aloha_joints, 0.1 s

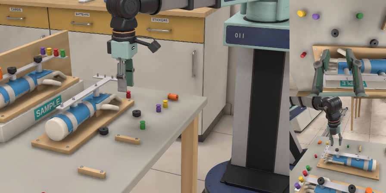R joints 25 90 92 96 0 -90 60, 637 -277 88, 0 0 -100, 100 8 0, 38. Torso joints 615. Camera 1678 291 516, -84 -41 -37, -43 90 -2
[0.439, 1.577, 0.092, 0.096, -0.004, -1.574, 1.051, 0.40, 0.615]

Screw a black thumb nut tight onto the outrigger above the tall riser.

[0.418, 1.544, 0.085, 0.090, -0.002, -1.539, 0.619, 0.40, 0.615]
